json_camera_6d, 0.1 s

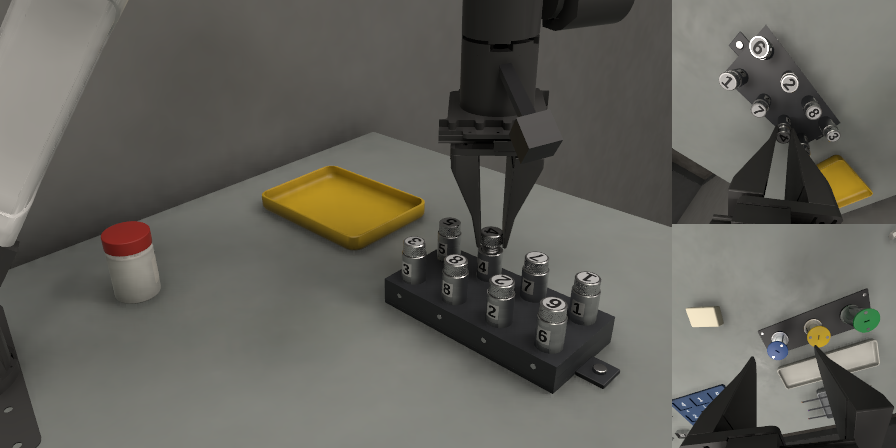R 321 140 136, 2 91 41, -53 -34 78, 75. L 124 6 534, 6 88 48, -98 -3 18, 17. Camera 328, -4 -88 -47
{"right": {"position": [0.321, 0.140, 0.136], "rotation": [-0.850, 0.230, -0.474, -0.527, -0.342, 0.778], "gripper": 0.075}, "left": {"position": [0.124, 0.006, 0.534], "rotation": [-0.175, 0.480, -0.860, -0.983, -0.032, 0.182], "gripper": 0.017}}

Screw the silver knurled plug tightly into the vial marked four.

{"right": {"position": [0.321, 0.140, 0.136], "rotation": [-0.850, 0.231, -0.474, -0.527, -0.342, 0.778], "gripper": 0.075}, "left": {"position": [0.122, 0.006, 0.534], "rotation": [-0.558, 0.418, -0.717, -0.828, -0.231, 0.510], "gripper": 0.015}}
